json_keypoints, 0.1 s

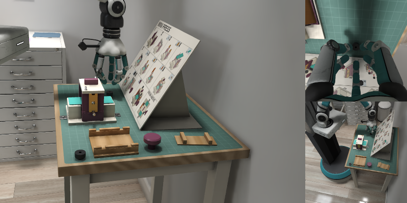R 429 257 65, 0 0 -100, 53 85 0, 40, tips 0 -28 146, 27 -9 147, 16 22 146, -16 23 146, -26 -8 147. Base. Camera 593 -854 411, -1 94 -35, 100 3 7
{"arm": {"points": [429.6, 257.6, 185.3, 413.1, 232.1, 65.5, 445.0, 282.6, 65.2], "thumb": [0.0, -27.8, 146.3], "index": [26.9, -9.0, 146.8], "middle": [16.4, 22.2, 146.4], "ring": [-16.4, 23.0, 146.3], "little": [-26.2, -8.4, 146.6]}, "base": [0.0, 0.0, 0.000]}

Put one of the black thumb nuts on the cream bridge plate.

{"arm": {"points": [429.1, 256.9, 176.3, 413.2, 232.0, 56.2, 445.0, 282.5, 56.4], "thumb": [0.0, -27.0, 146.3], "index": [27.2, -8.7, 146.7], "middle": [16.8, 22.4, 146.7], "ring": [-16.5, 22.4, 146.5], "little": [-25.7, -8.3, 146.6]}}
